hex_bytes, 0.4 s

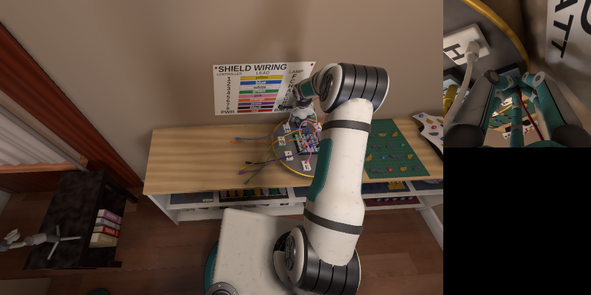R 416 774 664, 33 92 20, 85 -38 36, 10, tips 0 -13 143, 12 -4 144, 9 10 144, -8 10 143, -11 -4 143. Base. Camera 864, 0 85 53, 100 0 0

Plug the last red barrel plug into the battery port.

85584752B800800800DE48007A182C8657DD82284385E8237BF85F82879F7DC827800800800
